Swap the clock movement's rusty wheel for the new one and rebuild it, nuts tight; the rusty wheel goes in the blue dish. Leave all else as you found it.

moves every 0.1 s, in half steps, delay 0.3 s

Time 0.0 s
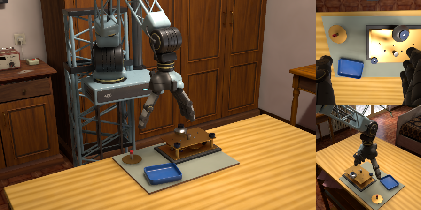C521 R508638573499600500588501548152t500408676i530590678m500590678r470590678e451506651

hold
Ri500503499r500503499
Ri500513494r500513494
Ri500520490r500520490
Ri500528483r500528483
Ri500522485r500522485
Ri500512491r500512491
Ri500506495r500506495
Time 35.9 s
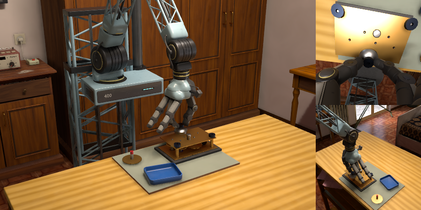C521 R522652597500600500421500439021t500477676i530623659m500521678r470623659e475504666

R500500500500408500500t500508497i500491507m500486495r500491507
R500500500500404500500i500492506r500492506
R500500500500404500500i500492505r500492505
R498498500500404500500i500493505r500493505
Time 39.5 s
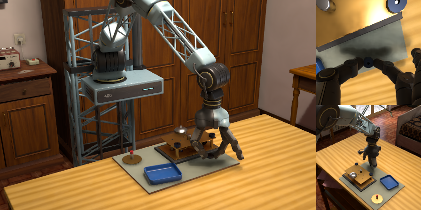C521 R546667559499600501599501512018t500478675i530599675m500520678r470599675e476533622

hold
R500504500500502500500t500505499i500499500m500490497r500499500
R500504500500504500500t500502500m500496499
Rt500499500i500501500m500501500r500501500
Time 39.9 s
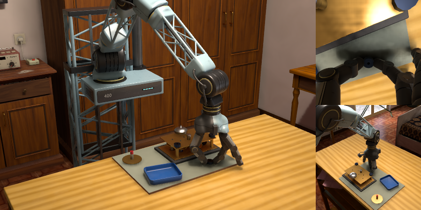C521 R546671559500600500599500512018t500479675i530599675m500520678r470599675e477534621

R498504502500504500500i500501500r500501500
Rt500499500m500501500e493502495
R500502502500504500500t500498500m500501500
R500484500t500496500m500503500
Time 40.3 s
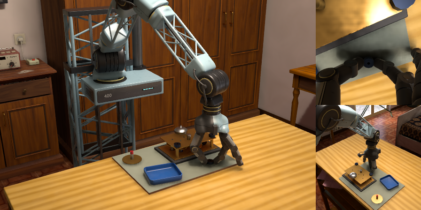C521 R546671559500600500599500511020t500478675i530599675m500521678r470599675e477534621

R500462502t500491500i500508495m500508500r500508495
R495430507500512498500t500488500i500514491m500511500r500514491
R489414514500528498500t500487501i500519487m500512500r500519487
R481418529502558500500t500487501i500516489m500511500r500516489
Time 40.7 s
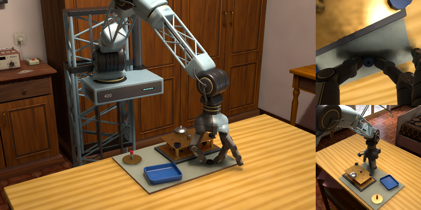C521 R546668559499600500600501508027t500474675i530600674m500524678r470600674e476533622

R474434542502586502500t500492500i500512491r500512491
R469456549502600502500t500495500i500507494r500507494
R467472551502600500500
R467488549502600500500i500503497r500503497
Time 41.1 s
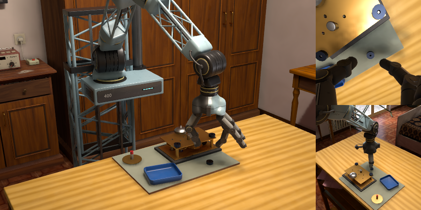C521 R544654563500600500598500481052t500462676i530620662m500537678r470620662e473525629

R469494547502600500500i500505496r500505496
R471498550502598502500
R469500547502598502500i500503497r500503497
R467500547502598502500
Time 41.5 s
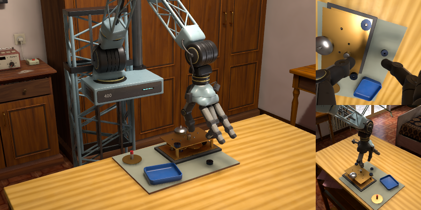C521 R537649574501600500555499417057t500459676i530622660m500539678r470622659e475514646

R467500547502598500500
R469500549500598500500
R469502547500596502500
R471502548502594502500
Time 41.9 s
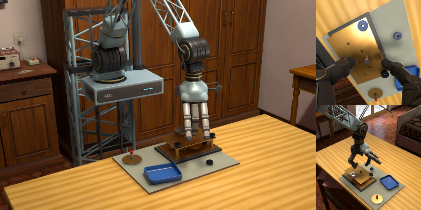C521 R530649584500600500490500401057t500459676i530625657m500539678r470625657e476509656

R472506544502590500500
R473510540500582500500
R481510527500556502500
hold
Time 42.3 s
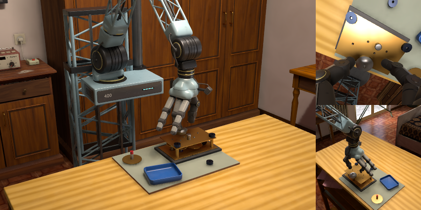C521 R525649592500600500436500423057t500459676i530625657m500539678r470625657e477506664

hold
hold
hold
R500510500500506500500
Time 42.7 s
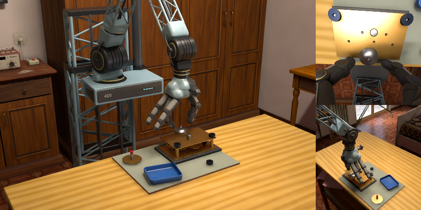C521 R522651597500600500415500447057t500459676i530625657m500539678r470625657e477504669

R498520500500510500500
R500526502500508500500
R500524502
R500522500
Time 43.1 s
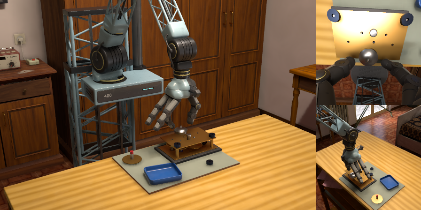C521 R522652597500600500414500449057t500459676i530625657m500539678r470625657e477504668

R500520500
R500512500
hold
hold
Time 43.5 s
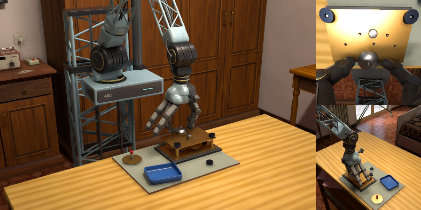C521 R522657597500600500413500451057t500459676i530625657m500539678r470625657e480506666

Rt500502500m500499500
R500502500500498498500t500505500m500495500
R500502500500496498500
R500502500500496500500t500505500
R500502500500496500500t500505500m500501500
R500502500500496500500t500505500m500501500
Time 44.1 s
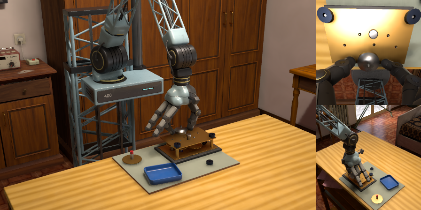C521 R522657597500600500413500451054t500461676i530625657m500538678r470625657e480506665

Rt500505500
R498502500500498500500t500501500i500499501m500497500r500499501
R498502500500498500500t500504499i500495504m500492499r500495504
Rt500507498i500493506m500487498r500493506
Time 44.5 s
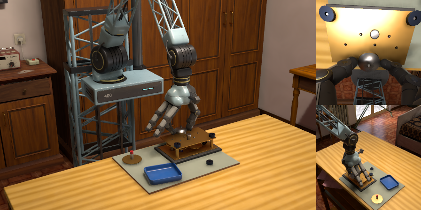C521 R522657597500600500414500448049t500465676i530625657m500537678r470625657e480506665

Ri500493506r500493506
Rt500509498i500492506m500488498r500492506
Ri500492506r500492506
R500492500i500492506r500492506
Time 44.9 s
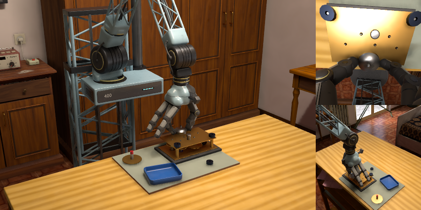C521 R522657597500600500415500447046t500466676i530621660m500535678r470621660e480506665

R500474500i500492505r500492505
R500456500i500492505r500492505
R498448500t500508498i500492505m500488497r500492505
R505450485i500492505r500492505
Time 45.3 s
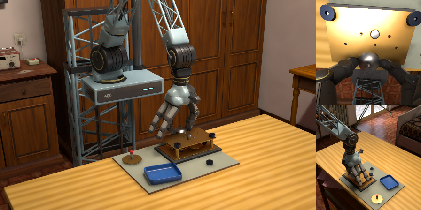C521 R522657597500600500415500447045t500466676i530611668m500535678r470611668e479506666

R513458460
R524468429e510516465
R532484408
R534494396
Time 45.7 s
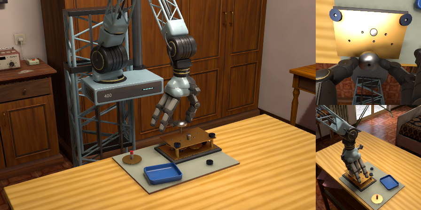C521 R523647595500600500415500447045t500466676i530601674m500535678r470601674e476504669

R537500395
R536500397
R536502397
R537500395
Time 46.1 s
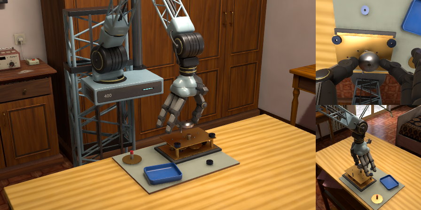C521 R528644580500600500415500447045t500466676i530599675m500535678r470599675e480508660

R537500395
R535504394
R536512397
R533532406
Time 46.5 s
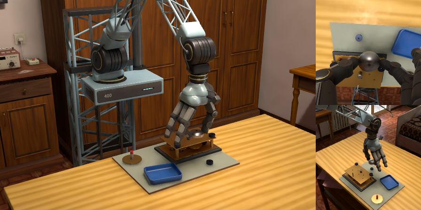C521 R536644556499600500415500447045t500466676i530599675m500535678r470599675e489522643

R528556420
R518580444
R509598469
R502596488
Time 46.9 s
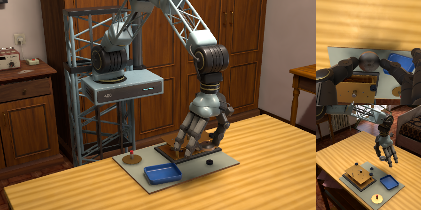C521 R543646539499600501415500447045t500466676i530599675m500535678r470599675e494533632

R500578498
R500552502
R500534502
R500520502
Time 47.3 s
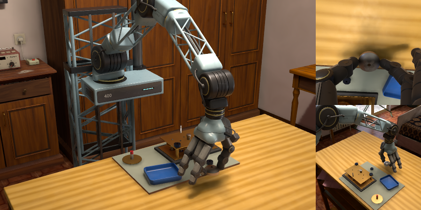C521 R545664530499600501415500447045t500466676i530599675m500535678r470599675e499546623

hold
hold
Rt500504499m500494499
R500504500500502500500t500499500m500499500
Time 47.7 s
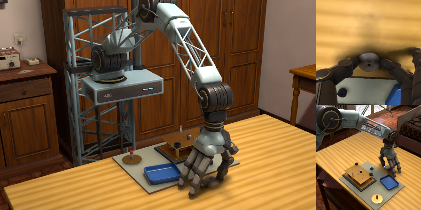C521 R546672530500600500415500447045t500466676i530599675m500535678r470599675e500549621

R500504500502504500500m500501500
R498504500502504500500t500499500
R498504502500504500500t500499500m500501500
R498502502t500499500m500502500
R500492502t500496500m500506500
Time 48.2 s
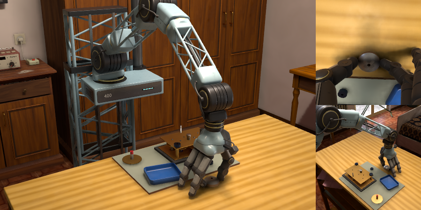C521 R546672530500600500414500448047t500465676i530599675m500535678r470599675e500549621

R500480500500498500500t500495500
R500470500500496500500t500495500i500505497r500505497
R498470500500494500500i500514491m500500501r500514491
R498482500i500515490r500515490
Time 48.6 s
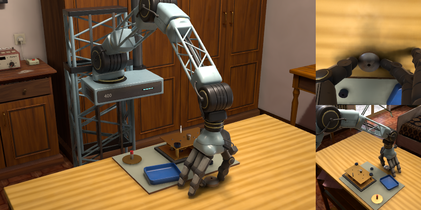C521 R546672530500600500414500450053t500463676i530599675m500539678r470599675e500548622

Ri500515489r500515489
Ri500513490m500499500r500513490
Ri500510492r500510492
Ri500507495
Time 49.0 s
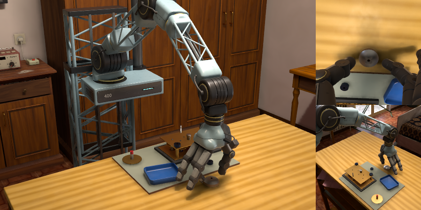C521 R545667530500600500415500447058t500459676i530612667m500540678r470612667e499547622

R500486500t500503500i500504497m500496500r500504497
R500464500t500507500m500493500
R494438509500504500500t500510500m500490500
R481424527500512500500t500501500m500498499
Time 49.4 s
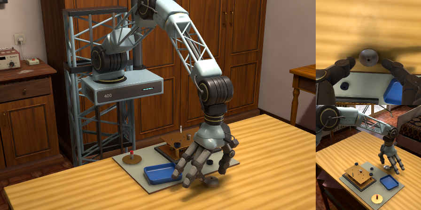C521 R545667530500600500415500447057t500459676i530624657m500540678r470623658e499546623

R463432550500520500500t500504499i500498502m500493498r500498502
R447458572500530500500t500502500i500499500m500497500r500499500
R436486586502536500500t500504500m500496500
R433498592502538500500t500504501i500501499m500498501r500501499
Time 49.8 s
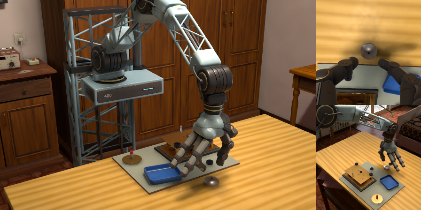C521 R544657533500600500413500450043t500466676i530625657m500532678r470625657e497540627

R432498590502538502500t500501500m500498500r500503497
R434498590502538502500t500504499i500502498m500493498r500502498e469442562
R439500581502534502500t500501500i500503497m500501500r500504497
R450500566502526500500t500503500i500502498m500497500r500503497
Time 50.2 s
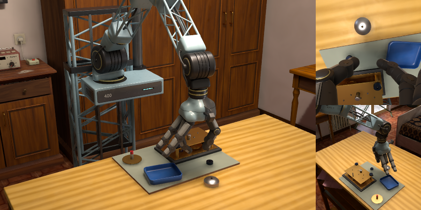C521 R531651550501600500403501474036t500469676i530621661m500528678r470621661e491522643

R468498543502518500500t500500501i500505496m500503501r500504496
R486500520m500501501
R497500504
Rr500501499
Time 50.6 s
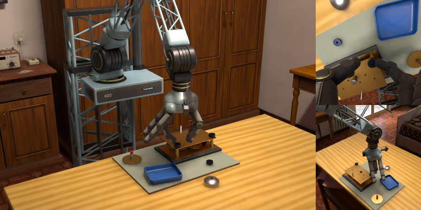C521 R520651564501600500400501494032t500471675i530620661m500526677r470622659e486515651

hold
R500502500
R498512500
R498522500
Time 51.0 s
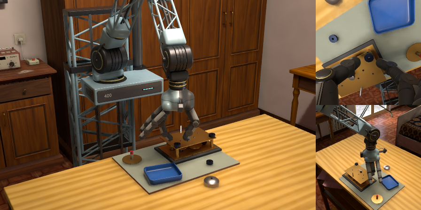C521 R518651567500600500400500498033t500470676i530625657m500527678r470624657e485514653

R498528500
R500524500
R500514502
hold
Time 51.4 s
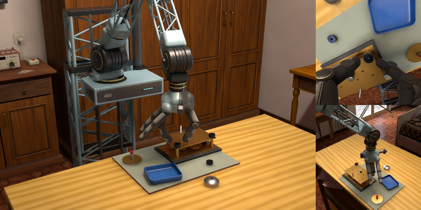C521 R518653567500600500400500498033t500470676i530625657m500527678r470625657e486515652

hold
hold
R500500500500498502500t500503500m500498500
Rt500506500m500495500
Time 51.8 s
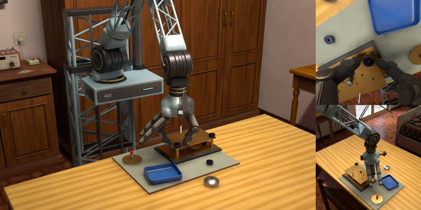C521 R518657567500600500400500498033t500470676i530625657m500527678r470624657e487516650

R500500500500496500500m500495500
Rt500506500m500495500
R500500500500496500500t500506500m500495500
R500500500500496500500t500506500m500495500
Rt500502499m500496499
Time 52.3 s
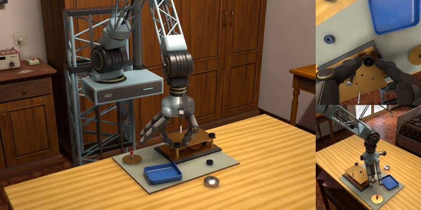C521 R518657567500600500400500496024t500475676i530625657m500523678r470625657e487516650

R498500500500490500500t500506497i500497503m500489495r500496504
R500502500500458500500t500510495i500493506m500482492r500493506
R500500500500428500500t500512495i500493506m500481492r500493506
R500500500500440500500t500512496i500492506m500481493r500492506
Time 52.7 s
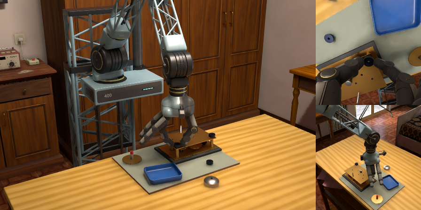C521 R518657567500600500400500494020t500478676i530625657m500521679r470624657e486516650

Rt500512496i500492506r500492506
Ri500492506r500492506
R500500500500500498500i500492505r500492505
Ri500492505r500492505
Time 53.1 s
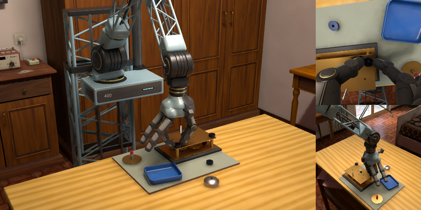C521 R518657567499600500409500460017t500479675i530617663m500519677r470617663e483515649

Ri500493504r500492505
Ri500492504r500492505
R500500500500478500500
R500500500500440500500t500511496i500494503m500483493r500496502
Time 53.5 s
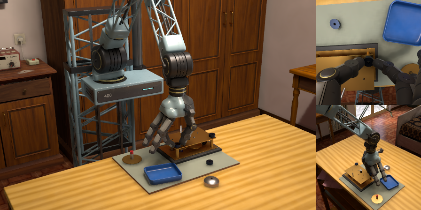C521 R518657567500600500409500458017t500479675i530606671m500520678r470606671e483515648

R500500500500410500500i500494503m500483494
R500500500498400500500t500510497
R500500500498398500500m500484494r500498501
R500500500500398500500
